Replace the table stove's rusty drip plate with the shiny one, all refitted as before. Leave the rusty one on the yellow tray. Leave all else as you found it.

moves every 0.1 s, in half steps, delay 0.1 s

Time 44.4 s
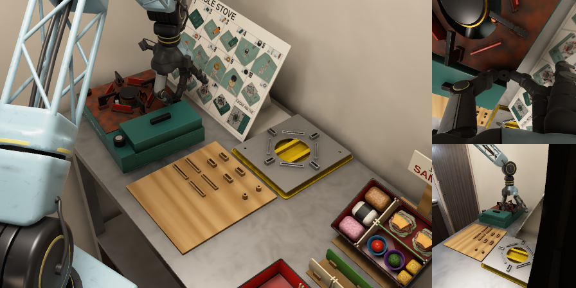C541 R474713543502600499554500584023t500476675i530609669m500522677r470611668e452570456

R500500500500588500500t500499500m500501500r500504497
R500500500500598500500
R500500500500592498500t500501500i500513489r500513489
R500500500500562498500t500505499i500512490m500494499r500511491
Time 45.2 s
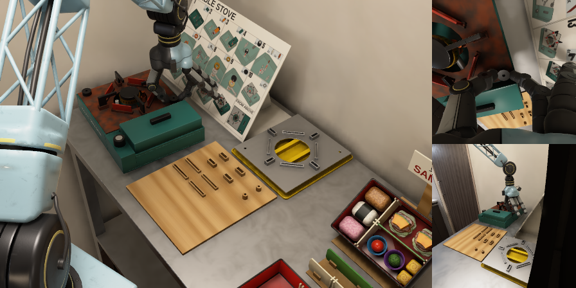C541 R474713543501600499596499527022t500476675i530616664m500521677r470615665e443572458

R500498500500402502500t500508498i500499501m500490497r500497502e538496491
R500498500500422500500t500504499m500495499r500499500
R500498500500458500500t500499500i500506496m500499500r500502499
R500500498500510500500m500501500
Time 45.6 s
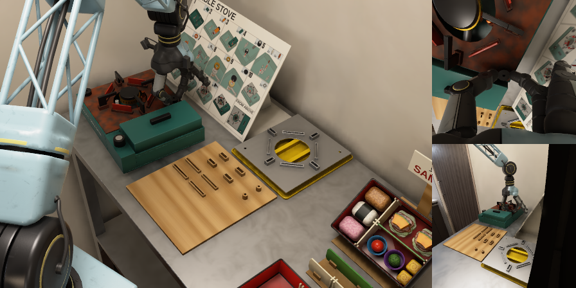C541 R474713543501600499558500581022t500476675i530608670m500521677r470610669e451571457

R500500500500562500500t500499500r500500501
R500500500500592500500t500499500m500501500r500501500
R500500500500600500500t500498500
R500500500500588498500t500502500i500512490m500498500r500513489
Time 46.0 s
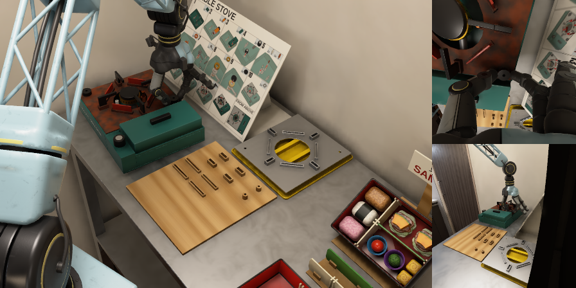C541 R474713543501600499582500557026t500474676i530612667m500523678r470612668e447571458

R500500500500556498500t500506499i500510492m500493498r500509493
R500500500500524500500t500509497i500504497m500488496r500499500
R502500498500508500500i500495504m500488496r500492506
Rt500508497i500491507m500488496
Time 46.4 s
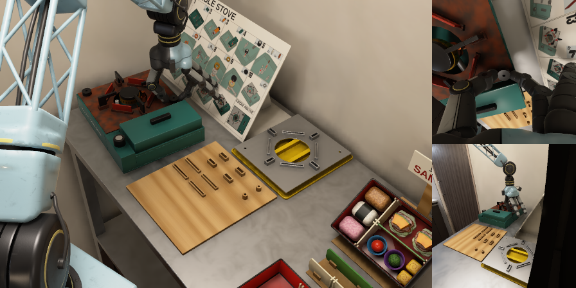C541 R474713543501600498599499514021t500476675i530620662m500521677r470617663e441572459

R500498500i500492506r500492505
Rt500508498i500494504r500492505
Ri500496503r500492505
Ri500496502r500492505
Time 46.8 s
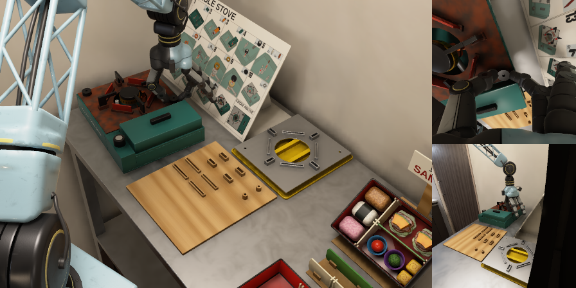C541 R474713543501600498599499514021t500476675i530610669m500520677r470609669e441572459

Ri500496502r500492505
R500498498
Ri500495503r500496502
Ri500494503
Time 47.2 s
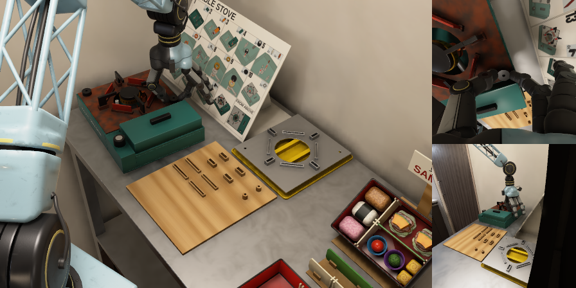C541 R474713543501600498599499514021t500476675i530605671m500521677r470599675e441572459

hold
R500498500500498500500i500496502r500498500
R500498498500470500500i500496502
R500498498500430500500r500498501
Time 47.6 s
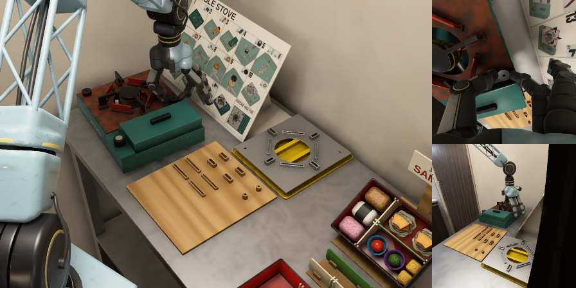C541 R474713543501600498599499515021t500476675i530600674m500521677r470597676e441572459

R502498498500406502500
R502498498500402502500
R500498498500414502500t500505499m500493498
R500498498500446500500t500501500m500499500
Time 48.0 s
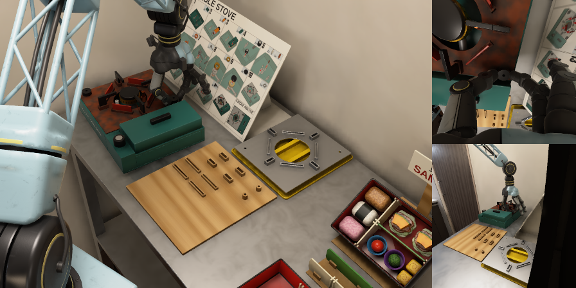C541 R474713543501600499572500569021t500476675i530597676m500521677r470595676e449571457

R500498500500492500500t500499500i500501500m500501500r500501499
R500498500500548500500
R502500500500586500500t500499500
R500500500500598500500t500499500m500501500
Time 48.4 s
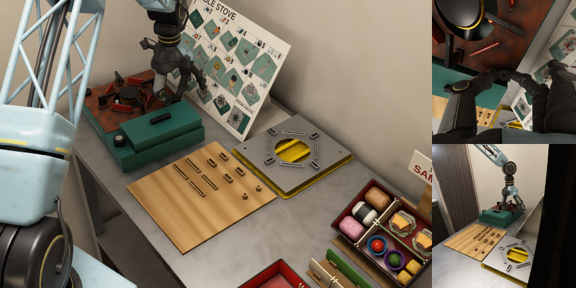C541 R474713543501600499573500568025t500475676i530598676m500523678r470596676e448571457

R500500500500596498500t500501500i500525483m500499500r500529481
R500498500500566498500t500505499i500524483m500494499r500526484
R500498500500528500500t500508498i500512492m500489497r500513492
R502500500500474500500t500509497i500495503m500488496r500493505
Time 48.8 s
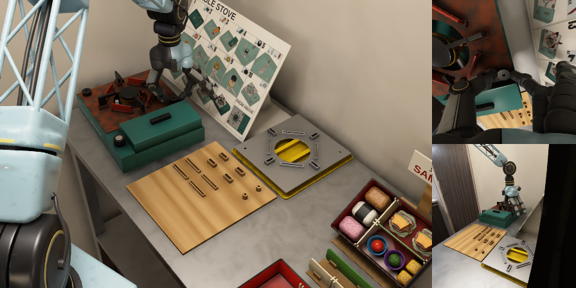C541 R474713543501600498599499517023t500475676i530618663m500522678r470619662e441572459

R500500500500426500500r500492506
R500500498500404500500t500510497i500492505m500488496r500492505
R500500498500400502500t500509497i500492505r500492505
R500500500500420502500t500504499i500498502m500494498r500497502
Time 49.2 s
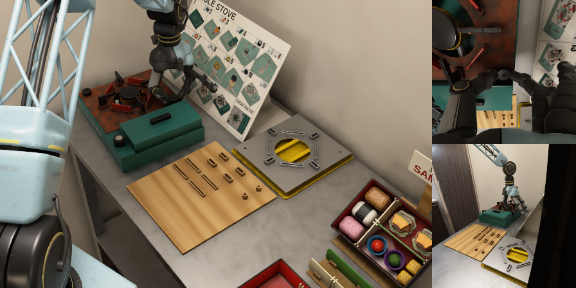C541 R474713543502600499582499558021t500476676i530610668m500521677r470611668e447571457

R502500500500454502500t500499500i500504498m500499500r500504498
R500500498500504500500m500501500
R500500498500558500500t500499500
R500500500500590500500t500499500m500501500r500501499
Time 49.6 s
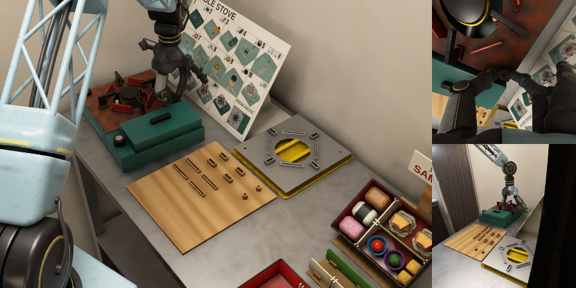C541 R474713543501600499558500582024t500475676i530611668m500522678r470611668e451570456

R500500500500600498500t500498500
R500500500500592498500t500502500i500513490m500498500r500512490
R500498500500560498500t500506498i500509493m500493498r500509493
R502500500500518500500t500509497i500499500m500488496r500499500
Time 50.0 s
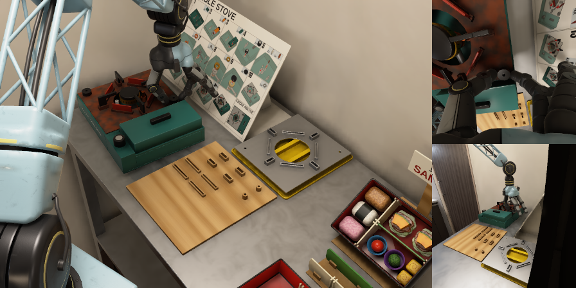C541 R474713543501600499597499526026t500474676i530615665m500523678r470614665e443572458

R500500500500462500500t500509497i500492506m500488496r500492506
R500500500500418500500i500492506
R500498500500402502500i500492505r500492505
R500498500500402502500t500507498i500493504m500490497r500493504
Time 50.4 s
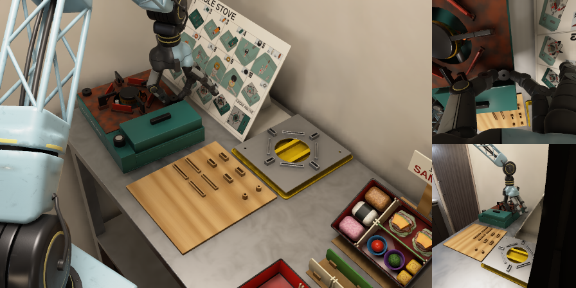C541 R474713543502600499589499545021t500476675i530613666m500521677r470613666e445571458

R500498500500426502500t500503499i500499501m500495499r500499501
R500498498500462500500t500499500i500505497m500499500r500505497
R500500500500516500500m500501500
R500500500500568500500t500499500
